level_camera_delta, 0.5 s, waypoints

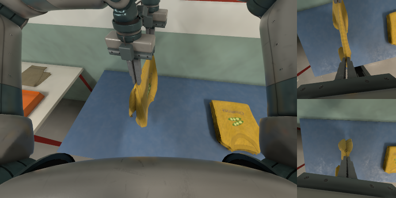R 10 291 492, 1 100 -1, 97 -1 -25, 2. L -46 289 281, 2 100 0, 97 -2 -25, 6. Base. Head 0 56. Camera 720, 0 83 56, 100 0 0

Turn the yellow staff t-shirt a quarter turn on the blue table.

R559497382493568487498 L451498450493569488501 B500500500 E501500
